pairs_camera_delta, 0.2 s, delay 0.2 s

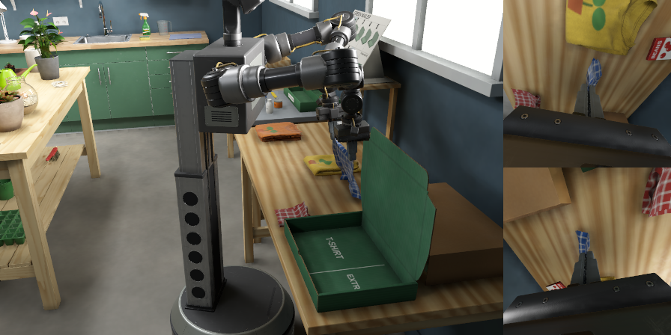R 352 -39 1662, 11 88 47, -98 17 -8, 2. L 321 -121 1849, 14 96 24, 98 -16 9, 2. Base. Camera 1658, -2 -91 -41

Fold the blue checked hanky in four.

R: position x=-33 y=+28 z=+7 rotation rx=-0.7 ry=-1.2 rz=+2.0 grip=-2 | L: position x=-33 y=+28 z=+7 rotation rx=+1.0 ry=-1.8 rz=+3.1 grip=-2 | base forward=+0 left=+0 turn_left=+0.0
